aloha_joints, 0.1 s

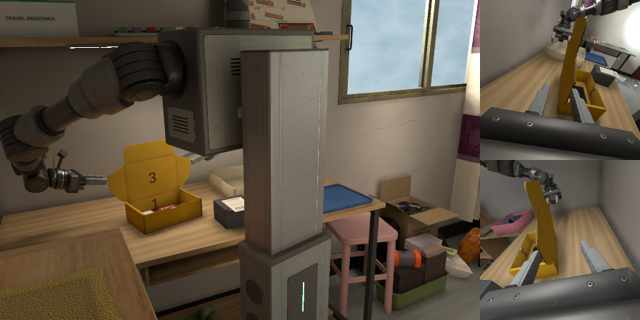R joints 62 30 -87 45 -37 63 29, 614 -172 174, 0 97 -26, 100 0 0, 74. L joints 61 35 -88 51 -35 63 30, 597 197 172, 0 -97 -26, -100 0 1, 38. Torso joints 822. Base. Camera -725 619 593, 75 -60 -27, -63 -78 -3
[1.066, 0.606, -1.532, 0.882, -0.613, 1.098, 0.518, 0.35, 1.082, 0.524, -1.521, 0.792, -0.643, 1.102, 0.503, 0.67, 0.822, 0.000, 0.000, 0.000]

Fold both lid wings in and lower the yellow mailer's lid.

[1.054, 0.615, -1.508, 0.921, -0.616, 1.065, 0.522, 0.35, 1.069, 0.536, -1.493, 0.836, -0.649, 1.064, 0.506, 0.67, 0.822, 0.000, 0.000, 0.000]
